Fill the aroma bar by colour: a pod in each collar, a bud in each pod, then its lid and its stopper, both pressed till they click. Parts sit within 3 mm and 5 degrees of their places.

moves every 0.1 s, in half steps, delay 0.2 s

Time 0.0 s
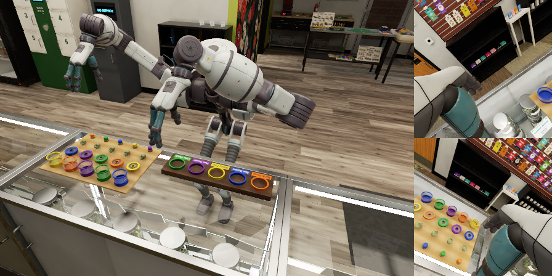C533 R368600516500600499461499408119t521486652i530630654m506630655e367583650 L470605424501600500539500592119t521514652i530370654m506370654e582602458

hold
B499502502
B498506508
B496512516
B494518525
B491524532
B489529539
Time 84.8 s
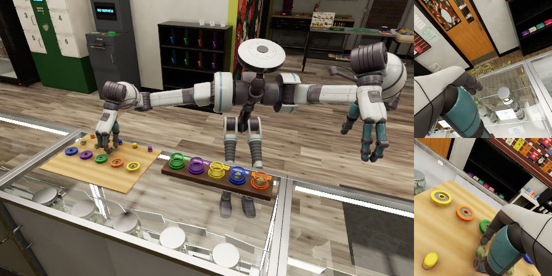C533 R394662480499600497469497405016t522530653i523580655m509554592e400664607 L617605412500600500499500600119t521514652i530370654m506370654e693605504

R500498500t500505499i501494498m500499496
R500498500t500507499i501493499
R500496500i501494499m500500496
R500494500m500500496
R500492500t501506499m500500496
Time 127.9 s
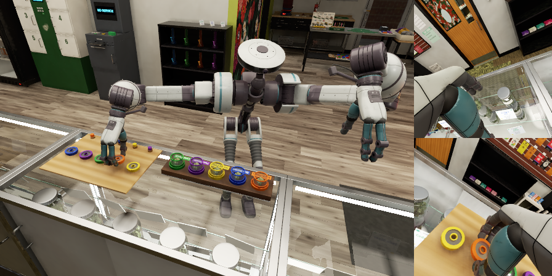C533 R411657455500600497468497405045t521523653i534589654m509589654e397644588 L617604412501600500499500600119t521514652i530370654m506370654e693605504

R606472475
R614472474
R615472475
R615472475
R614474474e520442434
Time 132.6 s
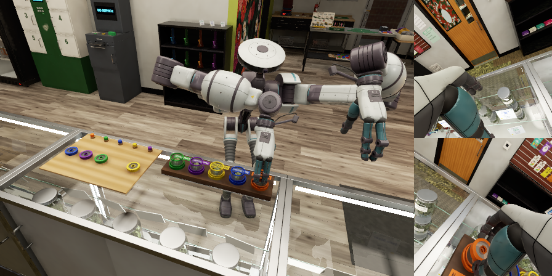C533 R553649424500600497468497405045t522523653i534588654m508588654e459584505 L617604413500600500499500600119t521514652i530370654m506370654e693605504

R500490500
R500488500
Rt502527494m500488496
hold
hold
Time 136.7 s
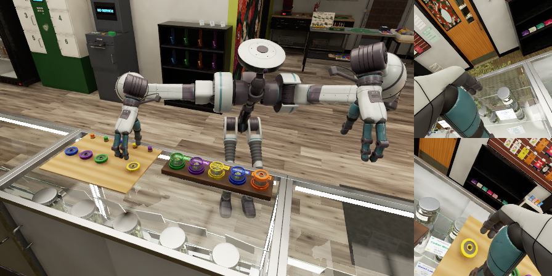C533 R422646457499600497468497405082t521507653i533609655m509609655e398639585 L617604412500600500499500600119t521514652i530370654m506370654e693605504

R384510532
R384512532
R385510530
R385510530
R386510531
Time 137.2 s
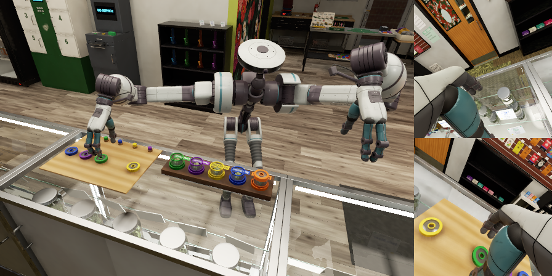C533 R392649465500600497468497405082t521507653i533609655m509609655e398649593 L617604412500600500499500600119t521514652i530370654m506370654e693605504

R387510529
R390512528
R403510525
R418508522
R438504516
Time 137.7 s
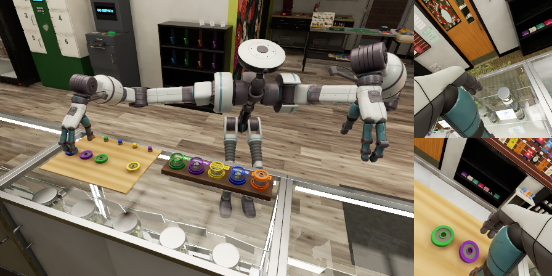C533 R363652472500600497468497405082t521507653i533609655m509609655e398652595 L617604412500600500499500600119t521514652i530370654m506370654e693605504

R456502512e497486496
R478500505
R493500501
hold
hold
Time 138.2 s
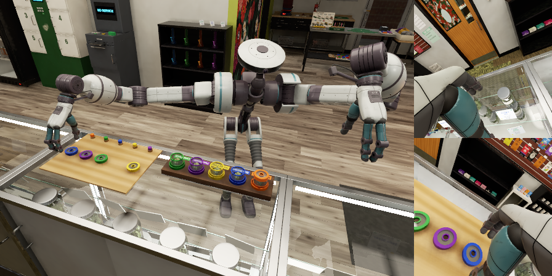C533 R348653476500600497468497405082t521507653i533609655m509609655e398650594 L617604412500600500499500600119t521514652i530370654m506370654e693605504

R505510498t500504500i500496500m500497500
R509520496t500505500i500495500m500495500
R511532496t500505500i500495500
R506534496t500504500i500495500m500495500
R503532499t500504500i500495500m500495500
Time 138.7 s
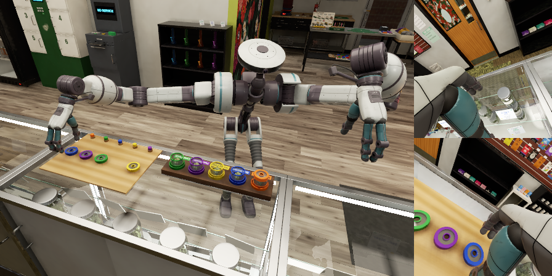C533 R349655476499600497468497405076t521509653i533606655m509606655e398651595 L617605412500600500499500600119t521514652i530370654m506370654e693605504

R502526501t500504500i500495500m500495500
R502518501t500504500i500495500m500495500
R500510500t500504500i500495500m500495500
R498504499t500504500i500495500m500495500
Rt500504500i500495500m500495500
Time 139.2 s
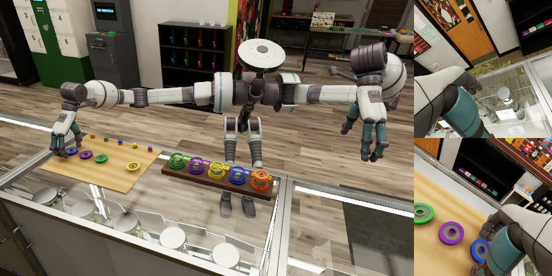C533 R350662475499600497468497405065t522514653i533599655m509600655e398654597 L617605412500600500499500600119t521514652i530370654m506370654e693605504

R500502500t500504500i500495500m500495500
Rt500504500i500495500m500495500
Rt500505500i500495500m500495500
Rt500505500i500495500m500495500
Rt500501500i500499500m500498500
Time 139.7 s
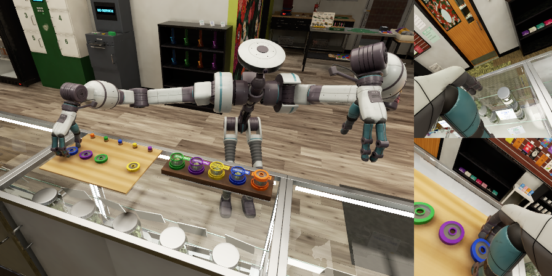C533 R350662475499600497468497405052t521519653i533591655m509591655e398654597 L617604412500600500499500600119t521514652i530370654m506370654e693605504

Rt501510498i500496499m500496498
R498496499t501520497i499492498m500492497
R501488498t502528494i499488497m500488496
R513474495500500500500
R530464493t502527494i499487497m500487496
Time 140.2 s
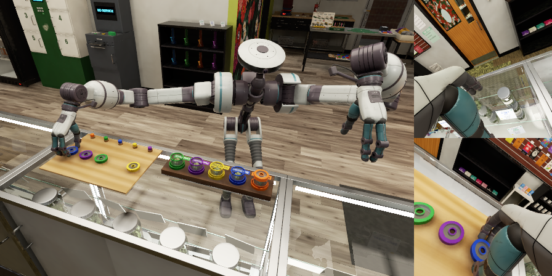C533 R350662475499600497468497405046t521521653i534588654m509588654e398654597 L617605412500600500499500600119t521514652i530370654m506370654e693605504

R554466486
R576474482t502526495
R597484477
R610486472
R615486470
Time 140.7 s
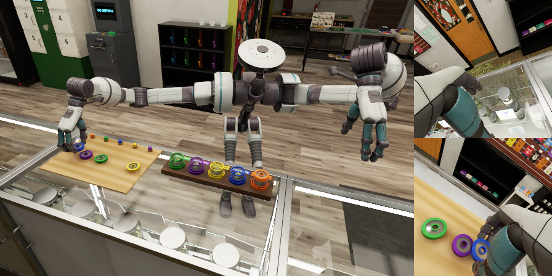C533 R362655472499600497468497405045t521522653i534588654m509588654e398653596 L617604412501600500499500600119t521514652i530370654m506370654e693605504

R617486471
R617486471e497476487
R615486470
R615486470t503527495i498487497m499486496
R615486470
